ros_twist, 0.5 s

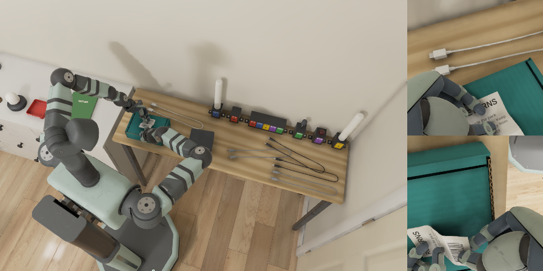R 452 135 91, 57 77 -29, -45 0 -89, 0, tips 13 34 104, 15 42 105, 6 38 52, -9 36 47. L 500 154 79, -24 -67 -70, -79 -28 54, 5, tips 13 -25 104, 14 -49 104, 5 -36 63, -8 -34 55. Base. Camera -71 -525 1495, 40 24 -88, 52 -86 0

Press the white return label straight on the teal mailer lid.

right_twist: {linear: {x: 0.000, y: 0.000, z: 0.000}, angular: {x: 0.00, y: 0.00, z: 0.00}}
right_gripper: {position: 0.004}
right_thumb: {thumb_x: -0.001, thumb_y: -0.040, thumb_z: 0.009}
right_index: {index_x: -0.005, index_y: 0.023, index_z: 0.007}
right_middle: {middle_x: 0.000, middle_y: 0.000, middle_z: 0.000}
right_ring: {ring_x: 0.000, ring_y: 0.000, ring_z: 0.000}
left_twist: {linear: {x: 0.000, y: 0.000, z: 0.000}, angular: {x: 0.00, y: 0.00, z: 0.00}}
left_gripper: {position: 0.010}
left_thumb: {thumb_x: 0.000, thumb_y: 0.000, thumb_z: 0.000}
left_index: {index_x: -0.003, index_y: -0.010, index_z: 0.002}
left_middle: {middle_x: 0.000, middle_y: 0.000, middle_z: 0.000}
left_ring: {ring_x: 0.000, ring_y: 0.000, ring_z: 0.000}
cmd_vel: {linear: {x: 0.000, y: 0.000}, angular: {z: 0.000}}
